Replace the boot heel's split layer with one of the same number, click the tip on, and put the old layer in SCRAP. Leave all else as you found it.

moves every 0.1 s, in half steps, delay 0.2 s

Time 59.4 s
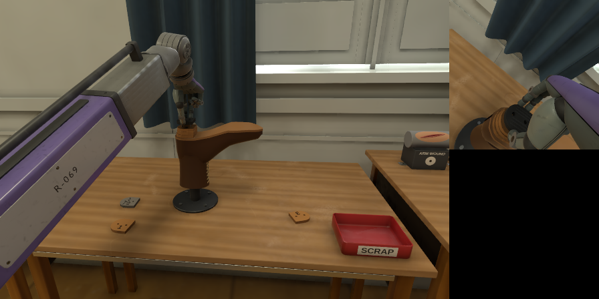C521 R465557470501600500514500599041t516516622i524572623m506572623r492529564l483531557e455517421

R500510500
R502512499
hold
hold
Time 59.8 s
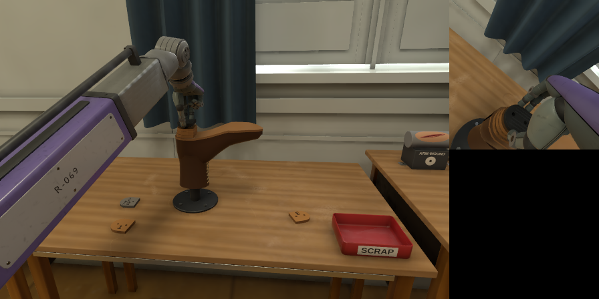C521 R465559470503600502514497599040t516516622i523571623m506571622r492528564l483531557e454519420

R502510499501500507500t502530492i499485497m500487496
R503514498502500512500t502533490i499483496m500485495
R503518498t502534489i499482496l501500500
R502524499i498482496
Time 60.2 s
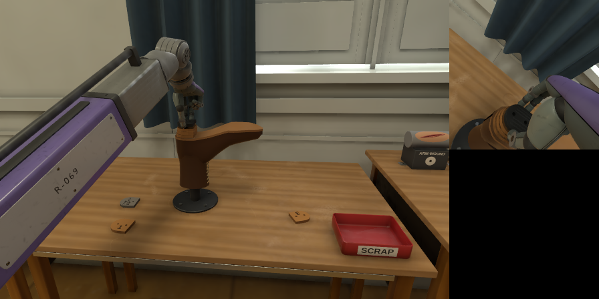C521 R465559470502600503514497599040t516516622i523571623m505571622r492528564l483531557e455519420

R500528500498500501500m500484495
R500530500
R502528499
hold
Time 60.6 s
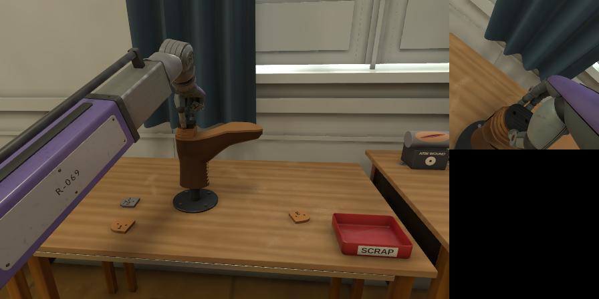C521 R465560470498600504514496599039t515517622i524572623m506572623r492528564l483531556e456521419

hold
hold
R502512499
R502506499
R500502500
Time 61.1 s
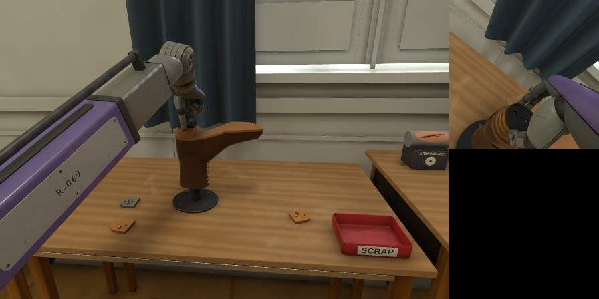C521 R465561470498600504514496599040t515517622i524572623m506572623r492528564l483531556e456522419

R502496499
R502494499
R502494499
hold
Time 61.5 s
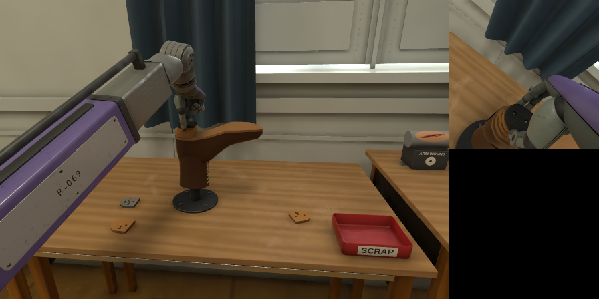C521 R465561470498600503514497599040t515517622i524571623m506572623r492528564l483531556e456521419

R500494497
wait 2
Rt501518496i499491498m500492497
R500496497t500501500i500501500m500500499r500500499
Rt500499500m500501500r500500499
R500494497r499500500
R500490497t500500499i500501500m500501500r499500500
R502486499t500499500r499500500
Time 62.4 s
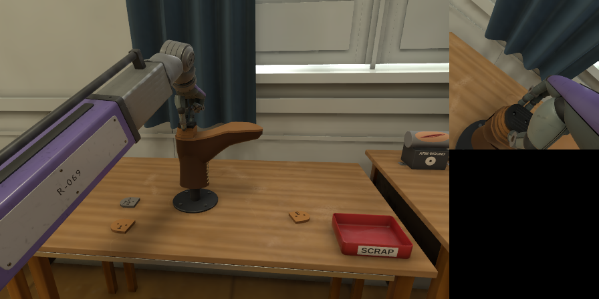C521 R465561470498600503514497599043t515515622i524573623m506574623r493528564l483531556e456521419

R502480499t500496500i500505500m500505500r500500501l500500501
R496474498t500495500i500508500m500508500r500501505l500500502
R475464497t500494500i500511500m500510500r500501505l499500507
R448460496t500493500i500511500m500511500r499503507l500501510
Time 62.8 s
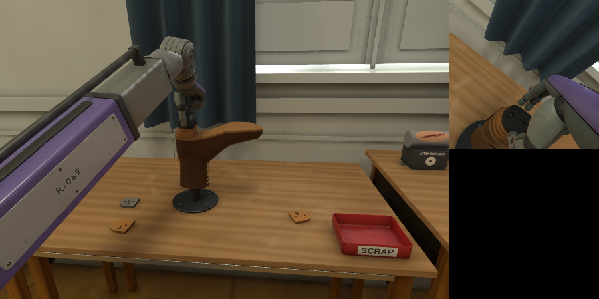C521 R465558470498600503514497599046t515514622i524575623m506575623r492528565l483531556e456518419

R413478493499500498500t500493500i500510499m500510500r499502509l499501508
R386504492499498498500t500496500l500501507
R380540491
R391566492497498500500r500500502l500501504
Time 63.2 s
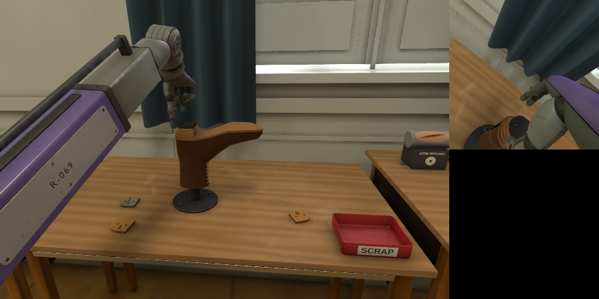C521 R455552469498600503514498599068t515505622i524588623m506588623r491531573l482531565e448513419

R411592494497498500500
R429606495
R445616495500498500500
R455620495
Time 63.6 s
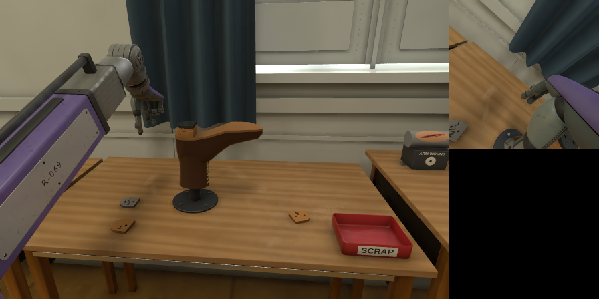C521 R433565468500600501513499599072t515504622i524591623m506591623r491531578l482532570e428524417

R461626496500498500500
R465626497
R465624497500498500500
R466618496
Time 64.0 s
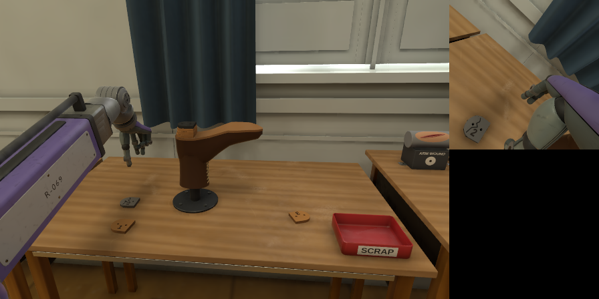C521 R423590468500600501512499599072t515504622i524591623m506591623r491531578l482532570e420545415

R473596496500498500500
R483566498
R492534499
hold
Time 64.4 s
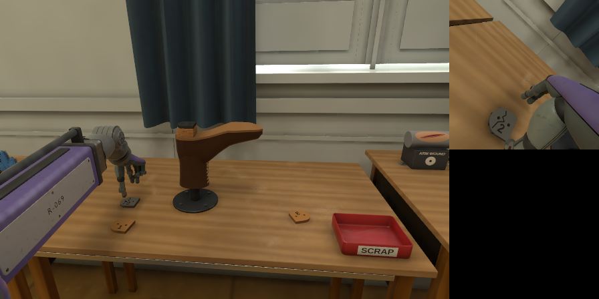C521 R416614467500600500511500599072t515504622i524591623m506591623r491531578l482532570e414564414

hold
hold
hold
hold
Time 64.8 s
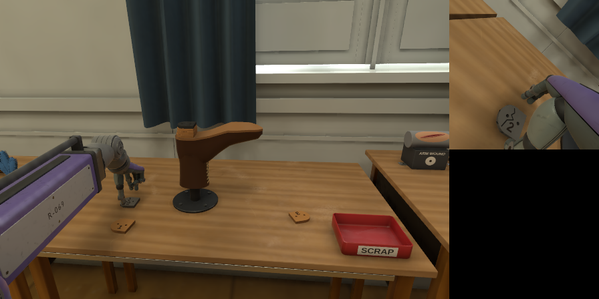C521 R415618467500600500511500599072t515504622i524591623m506591623r491531578l482532570e414568414

R503498498
hold
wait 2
R502516499500502500500t500503500i500497501m500497500
R502532499t500505500i500495501m500495500
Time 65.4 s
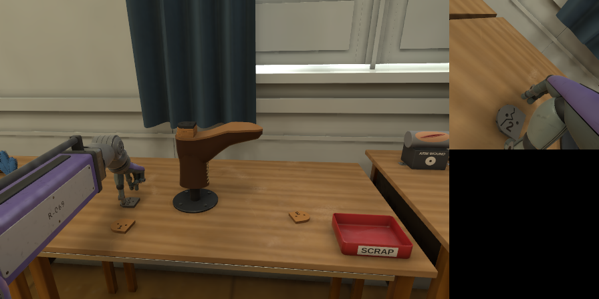C521 R415618467500600500511500599072t515504622i524591623m506591623r491531578l482532570e414568414

R500532497498502501500
R500522497t500504500m500495500
R500510500m500495500
Rt500502500m500495500
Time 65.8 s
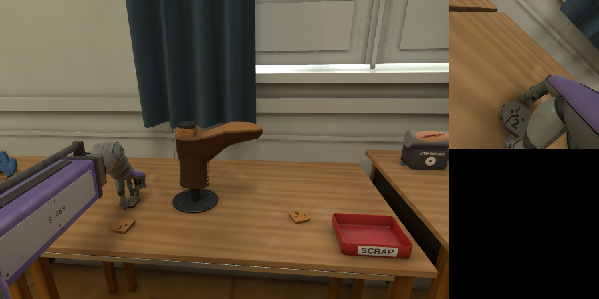C521 R415624467500600500512500599064t515508622i524586623m506587623r491531578l482532570e414572414

Rt500503500i500504499m500495500
Rt500504500m500495500
Rt500504500m500495500
Rt500504500m500494500
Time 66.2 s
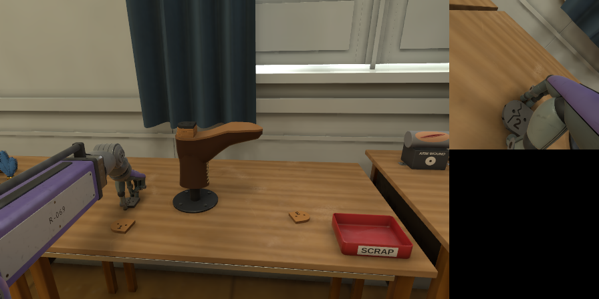C521 R415624467500600500512500599060t515510622i524588623m506582623r491531578l482532570e414573414

Ri500501500m500494500
Rt500501500m500499500
Rt500503500i500498500m500497499r500500499l501500500
Rt500508499i499496501m500495499r500499496l501499497
Rt501512498i499494501m500492498l502499496
R502498499r500499496
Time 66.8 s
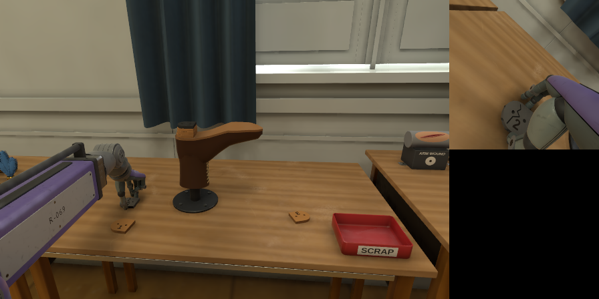C521 R415624467500600500512500599057t515513622i524590623m506579623r491531578l482532570e414573414

Rt500511498i500496500m500491498r500499496l502500496
Rr500499496l501499496
Rt499509499r500499496
R502492499r500499496l501499496
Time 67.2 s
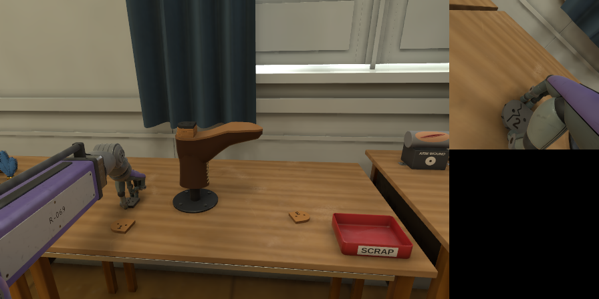C521 R415624467500600500512500599051t516516622i523584624m506579623r491530574l483531565e414573414

R502482499t499511499i500498501m500489498r500499496l501500496
R503460498500502500500
R507434497502506499500t499512498r500499496l500500498
R515408490500510500500r500500496l500500498
